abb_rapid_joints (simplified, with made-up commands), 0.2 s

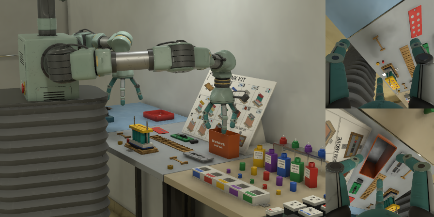R joints 94 18 -105 60 -108 96 -2, 627 -143 110, 0 0 -100, -97 -24 0, 85, tips 0 -51 147, 44 25 147, -44 25 146. L joints 94 61 -88 132 -123 113 47, 365 270 161, 0 0 -100, 98 21 0, 142, tips 0 82 147, 70 -41 147, -71 -41 147. Torso joints 348. Base. Camera -219 -1910 577, 32 93 -20, 94 -33 -1
T_ROB_R: MoveAbsJ [94.4,18.0,-105.3,60.4,-108.4,95.8,-1.9], v10, fine, tool0;
T_ROB_R: g_MoveTo 84.8;
T_ROB_R: Set_thumb [0.0,-50.7,146.7];
T_ROB_R: Set_index [43.6,24.8,146.9];
T_ROB_R: Set_middle [-43.7,25.0,146.5];
T_ROB_L: MoveAbsJ [93.5,61.2,-88.5,132.3,-122.9,112.6,46.7], v10, fine, tool0;
T_ROB_L: g_MoveTo 142.1;
T_ROB_L: Set_thumb [0.0,82.0,147.0];
T_ROB_L: Set_index [70.0,-40.9,146.7];
T_ROB_L: Set_middle [-70.8,-40.9,146.7];
Set_torso [348.5];
Set_base [0.0,0.0,0.0];

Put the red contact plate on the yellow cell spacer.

T_ROB_R: g_MoveTo 85.0;
T_ROB_R: Set_thumb [0.0,-50.5,146.7];
T_ROB_R: Set_index [44.0,24.9,146.9];
T_ROB_R: Set_middle [-43.7,24.9,146.6];
T_ROB_L: MoveAbsJ [93.1,61.1,-88.5,131.6,-123.1,112.4,47.6], v20, fine, tool0;
T_ROB_L: Set_thumb [0.0,76.0,147.0];
T_ROB_L: Set_index [67.0,-38.9,146.7];
T_ROB_L: Set_middle [-67.8,-38.9,146.7];
